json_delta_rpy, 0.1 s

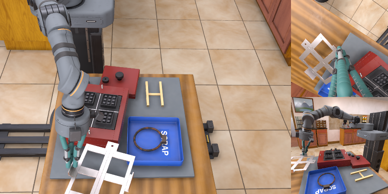R 765 77 956, 26 -10 -96, -28 -96 2, 9. Base. Camera 1354 246 1895, -68 6 -73, 4 100 5

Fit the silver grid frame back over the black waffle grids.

{"arm": {"position": {"x": -21.0, "y": -2.9, "z": 8.5}, "rotation": {"roll": 0.0, "pitch": -0.3, "yaw": 0.8}, "grip": 0.00}}
